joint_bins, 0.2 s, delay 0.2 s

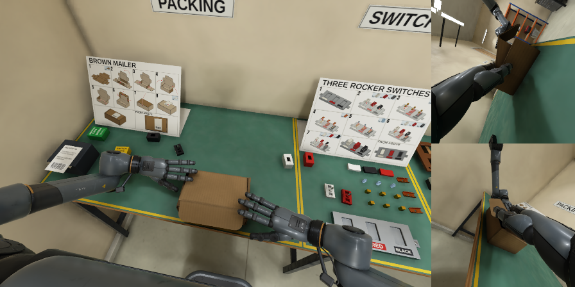R joints -3 73 -60 121 -13 13 36, 321 -102 889, 20 40 -89, 25 86 45, 48, tips 71 87 86, 34 146 93, 6 157 97, -22 147 93. L joints 16 65 -62 79 -11 53 19, 460 223 856, 40 -50 -77, 16 86 -48, 46, tips 71 -87 86, 34 -146 93, 6 -154 101, -22 -148 93. Torso joints 766. Base. Head 10 52. Camera 124 13 1514, 61 11 -79, 17 -98 0

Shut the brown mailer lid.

141 109 112 131 131 96 135 126 128 128 128 128 128 128 128 128 128 128 128 128 127 132 129 133 129 127 130 122 128 128 128 128 129 128 128 128 128 128 128 128 128 128 128 128 128 128
